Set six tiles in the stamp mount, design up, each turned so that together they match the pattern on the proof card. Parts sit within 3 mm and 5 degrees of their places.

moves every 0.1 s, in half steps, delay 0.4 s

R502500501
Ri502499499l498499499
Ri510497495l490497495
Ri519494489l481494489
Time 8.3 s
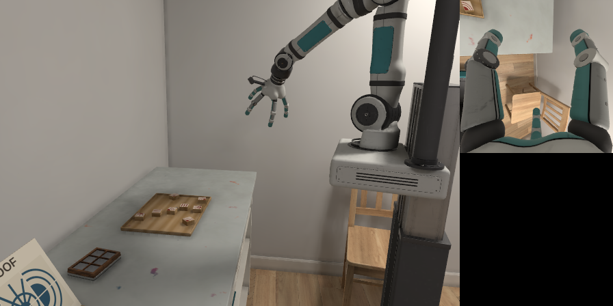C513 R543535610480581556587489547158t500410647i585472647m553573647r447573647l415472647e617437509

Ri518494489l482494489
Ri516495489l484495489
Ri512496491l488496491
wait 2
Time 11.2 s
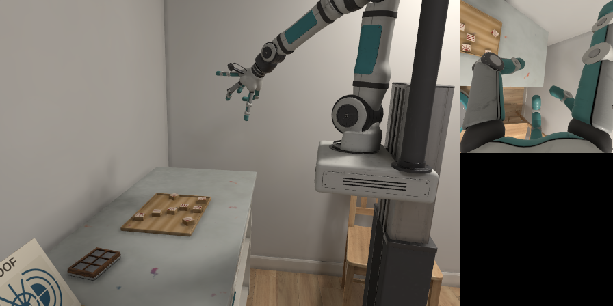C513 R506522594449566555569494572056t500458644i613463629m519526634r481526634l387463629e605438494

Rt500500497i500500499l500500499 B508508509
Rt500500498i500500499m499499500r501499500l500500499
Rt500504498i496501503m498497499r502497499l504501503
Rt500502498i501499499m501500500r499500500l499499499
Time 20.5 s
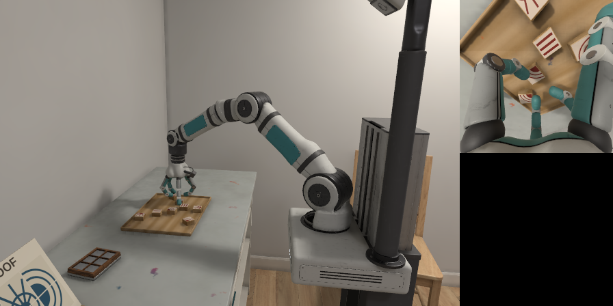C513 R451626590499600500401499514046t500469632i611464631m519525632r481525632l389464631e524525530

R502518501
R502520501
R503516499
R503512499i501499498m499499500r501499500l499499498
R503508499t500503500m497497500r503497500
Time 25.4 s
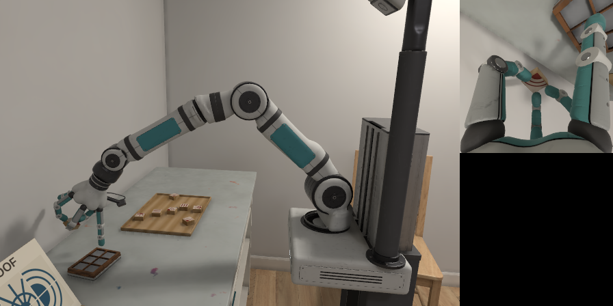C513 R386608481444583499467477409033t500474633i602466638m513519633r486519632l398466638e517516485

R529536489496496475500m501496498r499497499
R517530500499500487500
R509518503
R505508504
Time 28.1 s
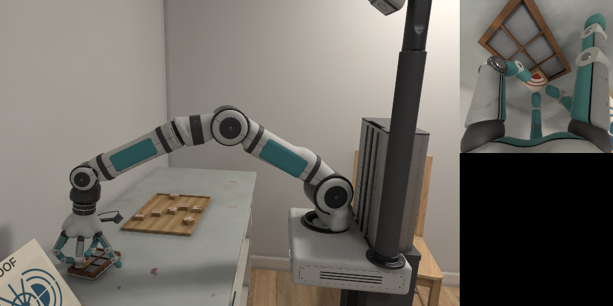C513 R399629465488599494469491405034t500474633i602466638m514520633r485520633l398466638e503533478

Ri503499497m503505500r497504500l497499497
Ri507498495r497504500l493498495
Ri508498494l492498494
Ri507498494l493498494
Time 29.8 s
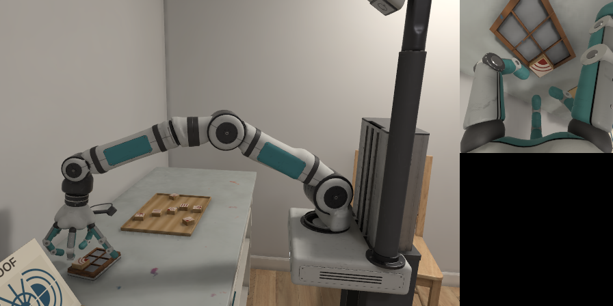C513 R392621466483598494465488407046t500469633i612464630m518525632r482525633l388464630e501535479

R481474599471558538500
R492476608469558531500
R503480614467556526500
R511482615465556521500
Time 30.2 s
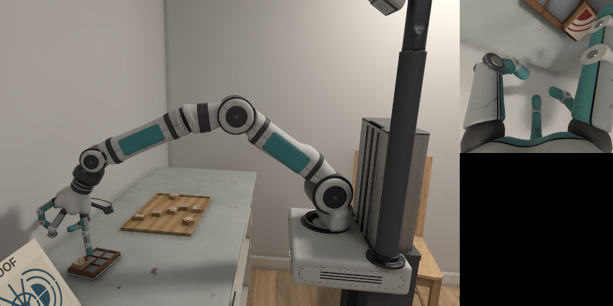C513 R379611479448585498443463426046t500469633i612464630m518525632r482525633l388464630e508525483

R519486616465554515500
R523486617465552513500
R529492617466552511500
R534492617466552511500
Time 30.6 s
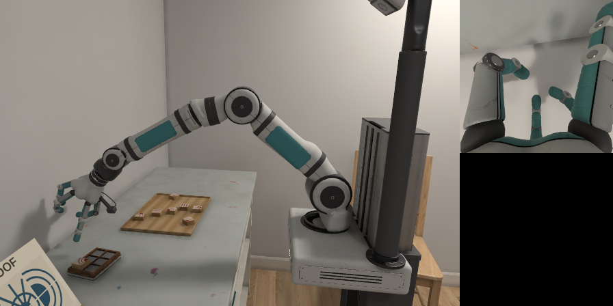C513 R377606503431572506431435468046t500469633i612464630m518525632r482525633l388464630e513519490

R538494618466552511500
R539494619466552511500
R540498617466550511500
R541500615466550511500
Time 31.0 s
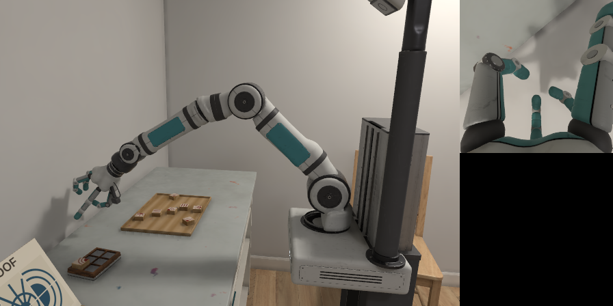C513 R382604529428568516434427515046t500469633i612464630m518525632r482525633l388464630e517517498

R543502614466552511500
R546504613466552511500
R550504612467552509500
R554506609466552507500
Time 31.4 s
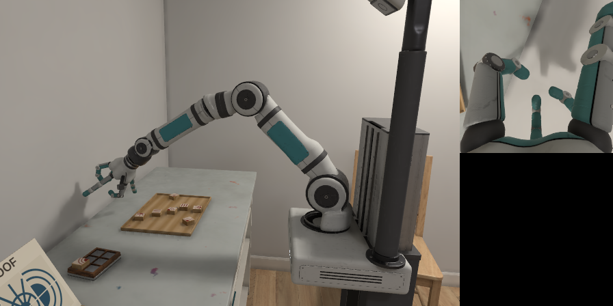C513 R390603555431567525455432557046t500469633i612464630m518525632r482525633l388464630e520516506

R558508602464552504500
R565512596463554501500
R570514588461554496500
R574518578459554489500
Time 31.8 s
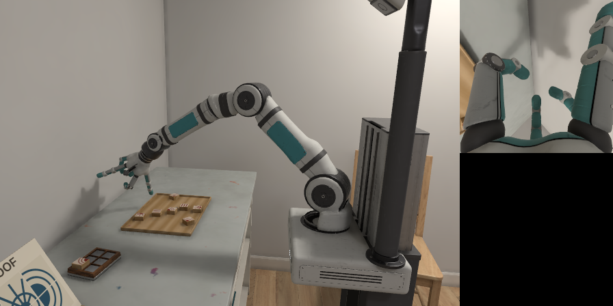C513 R401604580438570534488449585046t500469633i612464630m518525632r482525633l388464630e522517514

R578524565458554482500
R579526550458552476500
R580530531458544470500
R578536514459536466500
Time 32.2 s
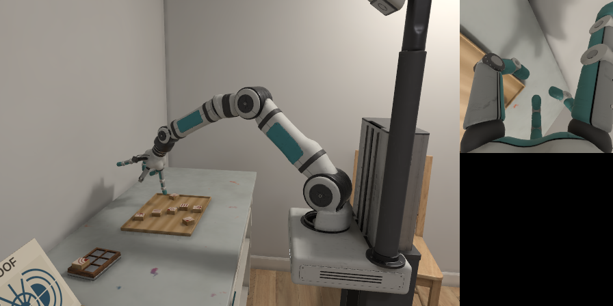C513 R416608601453581534526476594046t500469633i612464630m518525632r482525633l388464630e523521523

R567540497466522466500
R552542487474510471500
R533538486483504481500
R515532488491500490500
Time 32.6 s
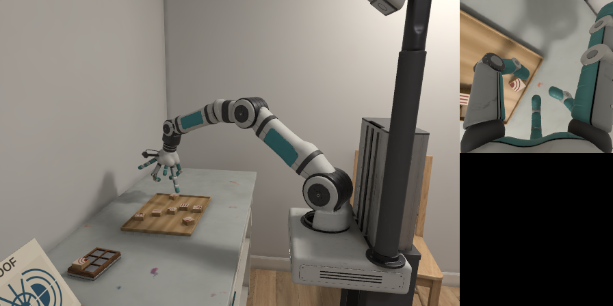C513 R434615610480597517556497583046t500469633i612464630m518525632r482525633l388464630e522530533

R505520491
R502508494
R503502497500500500500
hold
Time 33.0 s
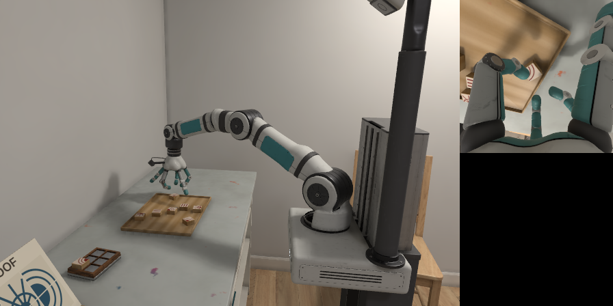C513 R444624608499600501563500578046t500469633i612464630m518525632r482525633l388464630e519541540

R501498498
hold
hold
hold
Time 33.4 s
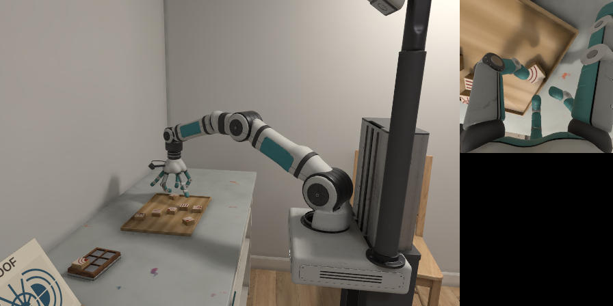C513 R445627608500600500562500578046t500469633i612464630m518525632r482525633l388464630e518542540

hold
R501498496
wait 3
R501502498
R501510498
R501516496
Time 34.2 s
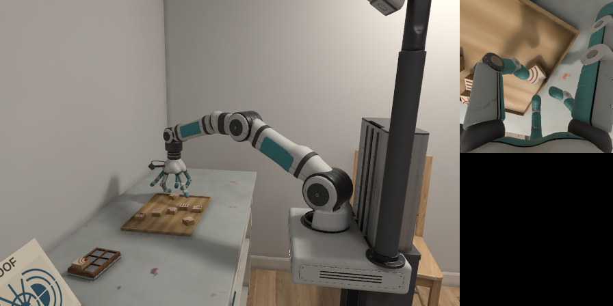C513 R445627607500600500562500578046t500469633i612464630m518525632r482525633l388464630e518542540

R503518497
R503514499
R503510499t500501500i501500499m500499500r501499500l499500499
R501506498t500504500m498496500r503496500
R501504498
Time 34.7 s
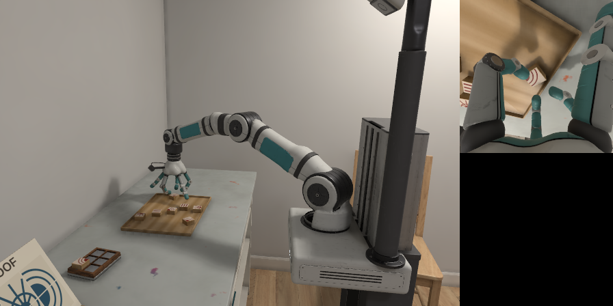C513 R444629607500600500562500578046t500469633i612464630m518525632r482525633l388464630e518543540

Ri502499498m497496500r503496500l498499498
Rt500503500m497496500r503496500
Rt500506500r503496500
Rm497496500r503496500
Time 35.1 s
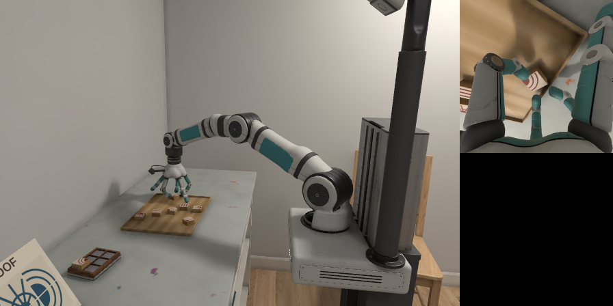C513 R444632607500600500562500578044t500470633i611464631m518524632r483524633l389464631e517544540

R503494499t500501499m500499499r500499499
R503492499t500502497i499500501m498497498r501497497l501500501
R503484499t500503496i495501504r502496496l505501504
R501478498t500505497i493502506m498497498r502496498l507502506
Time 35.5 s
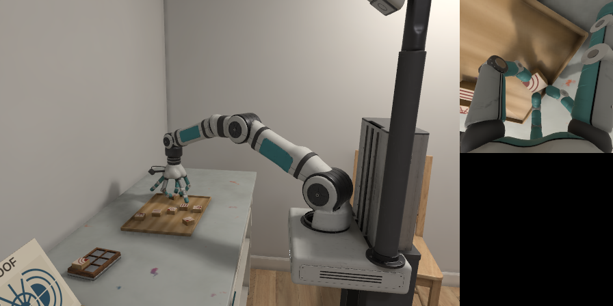C513 R444633607500600500562500578034t500474633i612464630m515520633r486520633l388464630e517544540

R501478498i494502505l506502505
R501484498i494502505l506502505
R503490499t500504498i494502505m499497498l506502505
R503494499
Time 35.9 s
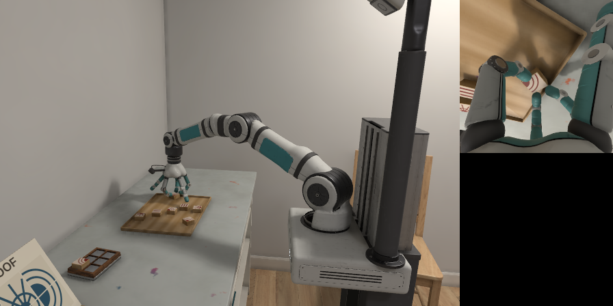C513 R445631607500600500562500578033t500474633i611464631m514520632r486520632l389464631e518543540

hold
Ri500501500m500497499r501496498l500501500
R501496498
R500482500501500503500
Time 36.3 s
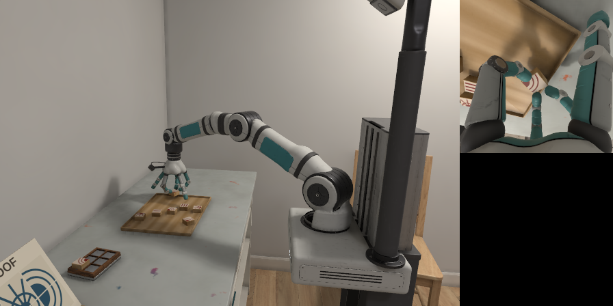C513 R444628607500600500562500578033t500474633i604466637m513520632r487520633l396466637e518542540

R495466502504500506500
R482450508517494517500
R467446509528486527500
R458450497535476532500
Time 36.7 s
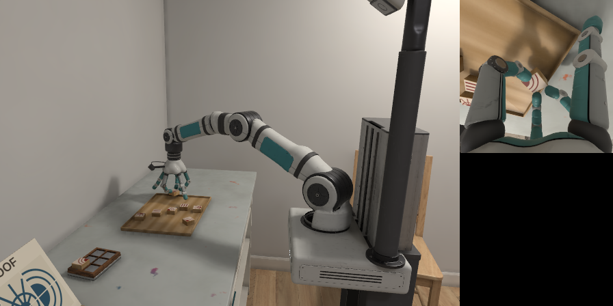C513 R444628607500600500562500578033t500474633i600468640m513520632r487519633l400468640e518542540

R451460482540464532500
R447466466543454527500i503498498m500496498r500496498l497498498
R448470451543448522500
R449474436543444516500
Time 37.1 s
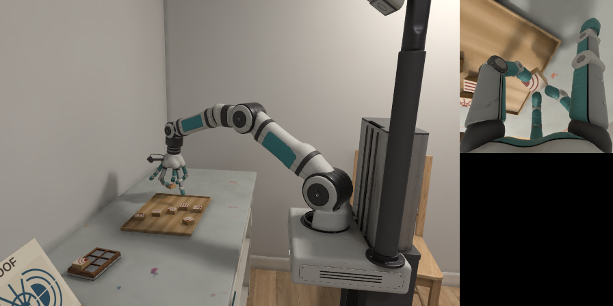C513 R440618609488599511558498581033t500474633i599469641m513519632r487519633l401468641e521533536

R449478424543444510500
R451482412542444503500
R456482405537444499500t500505497m501497499r499496499
R458484399534444493500
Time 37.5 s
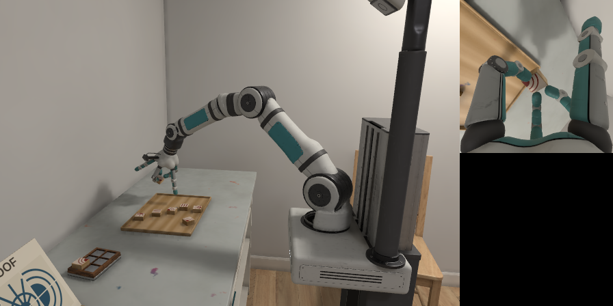C513 R427611603461586531531480593033t500474633i600467640m513519632r487519633l400467640e527519525

R461486396535446492500
R465490393534446489500
R467490392532446488500
R470492391532446488500
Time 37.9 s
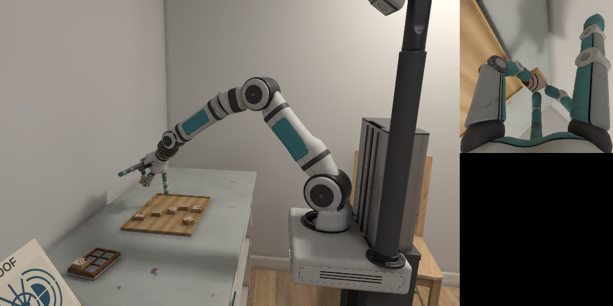C513 R416606584443574536492452587033t500473633i602467639m514519632r487519633l398467639e529512515

R470492389532448488500
R471496387530448488500
R470498389532448488500
R474498390531448490500
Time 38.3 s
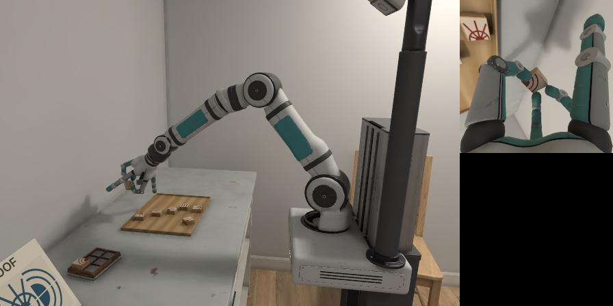C513 R407604561435571529455434560033t500473633i602467639m514519632r487519633l398467639e529509507

R477500387531446490500
R477502387531446490500
R479504388532446488500
R486504388531446486500
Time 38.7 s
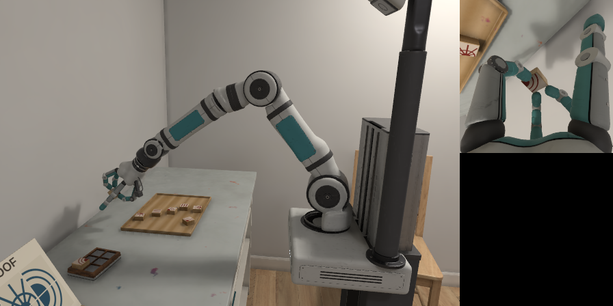C513 R400603536432571520432429519033t500473633i602467639m514519632r487519633l398467639e528508500

R492506388530446483500
R496510390528446481500
R503514394527444478500
R511516400525444473500
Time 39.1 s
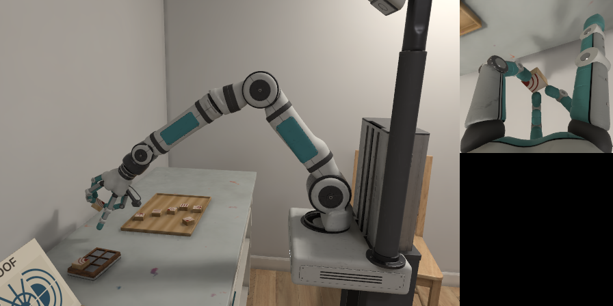C513 R395604511432573510428436472033t500473633i602467639m514519632r487519633l398467639e526509493

R520518405522444468500
R529524415518446462500
R537532428513452458500
R542538449504466459500
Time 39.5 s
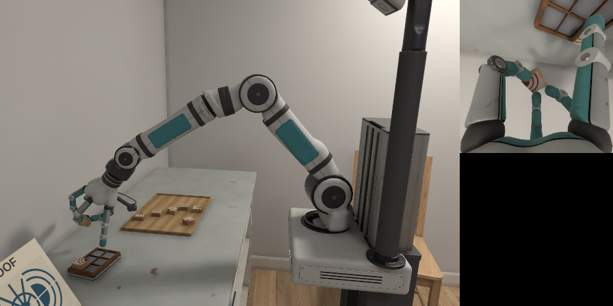C513 R394607486441581500441457432033t500473633i602467639m514519632r487519633l398467639e522511486

R541540470500482464500
R529536489500492477500
R517530500500498489500
R509520503500500496500
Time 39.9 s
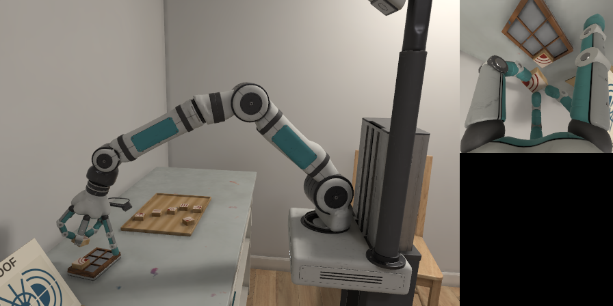C513 R400614466468595495466483408033t500473633i602467639m514519632r486519633l398467639e515517479

R503508503
hold
hold
hold
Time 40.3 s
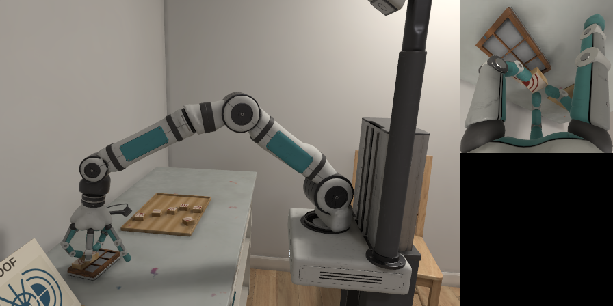C513 R407622462487599493472490405033t500473633i602467639m514519632r486519633l398467639e510523478

hold
hold
R503498503
R502498505
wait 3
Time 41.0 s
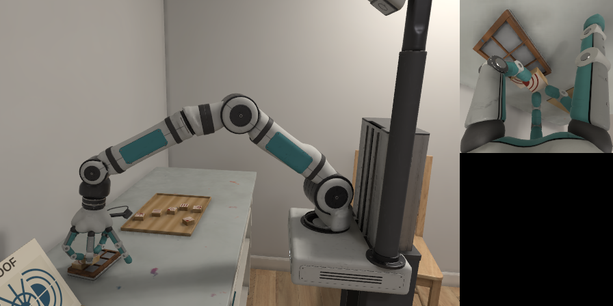C513 R407624462487599493471490405033t500473633i602467639m514519632r486519633l398467639e509524478

R504504500
R504508500
R502512501
R502514501
R502512501
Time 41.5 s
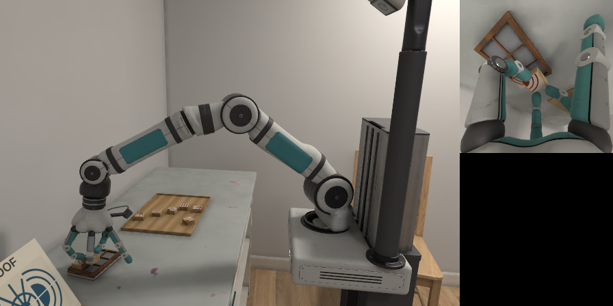C513 R407624462487599493471490405033t500473633i602467639m514519632r486519633l398467639e509524478

R504508501
R503504503
hold
R503498503
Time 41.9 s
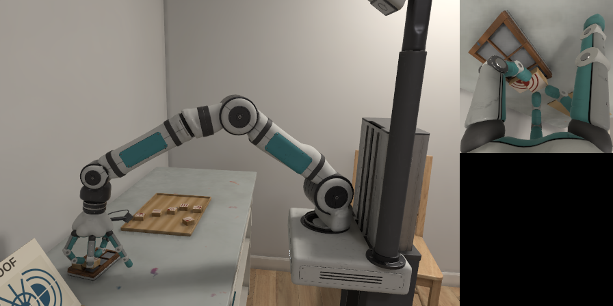C513 R407627462487599493471490405033t500473633i602467639m514519632r486519633l398467639e509524478

R506498502t500504497m501498500r499497499
R503500503500500494500t500501499m500499500r500499500
R501502503500500487500t500499500m500500499r500501500
R499504502500502487500m500500499
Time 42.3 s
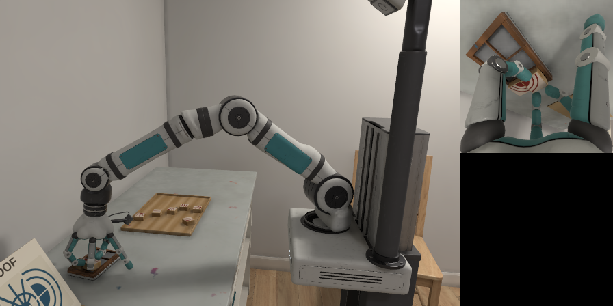C513 R408628462487599493471490405033t500473633i602467639m514519632r486519633l398467639e508525478

R499502502502502490500t500498501m501501500r499501500
R501500503500500494500t500498500r499501500
Rt500496500m503503500r498503500
Rt500496500i504499497m504505500r496505500l496499497
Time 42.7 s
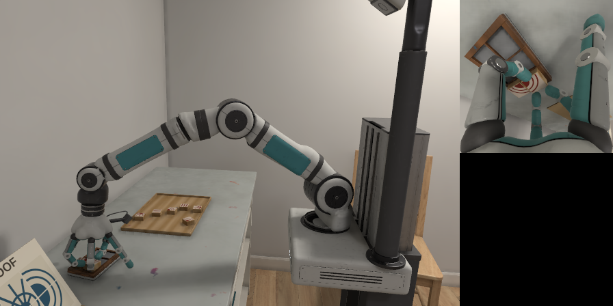C513 R408629462493600493471492405034t500473633i602467639m514520632r486520633l398467639e507527478

Rt500498500i507498495m503504500l493498495
Ri508497493r498503499l492497493
R502496501t500500499i507498494l493498494
R498482499i507498494l493498494
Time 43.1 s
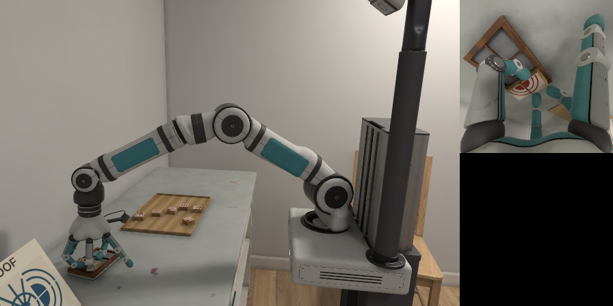C513 R408629462497600494470493405039t500470633i602467639m516522632r485522633l398467639e504530478

R494464500500500506500i504499497l496499497
R479446505502498524500i503499497l497499497
R463432514503498544500
R462434533505494557500
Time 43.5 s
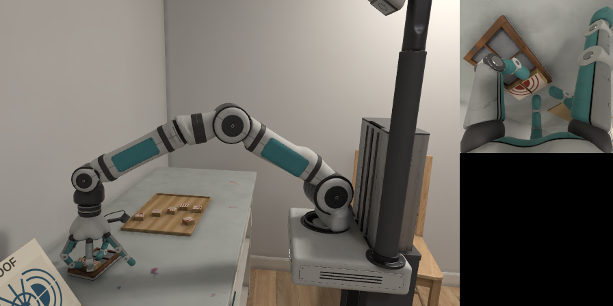C513 R408629462497600494470493405046t500469633i609464633m518525633r482525632l392464633e504530478

R471446555508490560500
R490456579509490557500
R508462599514490550500
R526468614519492537500
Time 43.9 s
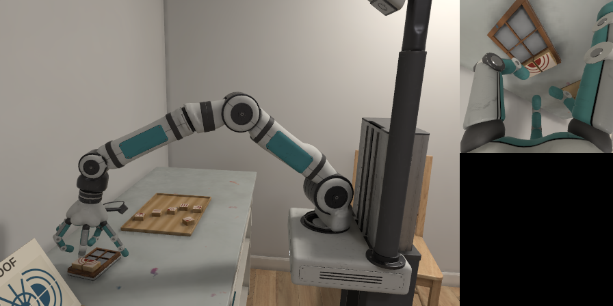C513 R401617464474596495474488404046t500469632i612463630m518525633r482525632l388463630e510523478

R539474621520496522500
R549480622521498512500
R557486623521500506500
R563490623520500499500
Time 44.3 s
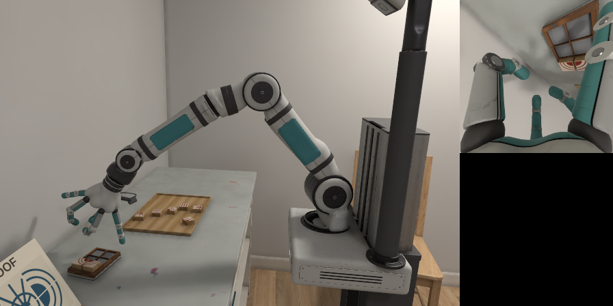C513 R398607483439579499487489402046t500469632i613463629m518525633r482525632l387463629e524509484

R566494622519502494500
R567498620518504492500
R569502621517504489500
R572506618516504487500
